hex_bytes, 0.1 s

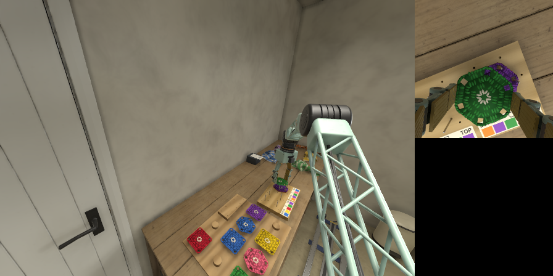R 556 652 877, -1 100 -2, 96 2 29, 97. Base. Camera 776, 0 34 94, 100 0 0

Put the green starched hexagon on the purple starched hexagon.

81785E8328008008007A8800800800
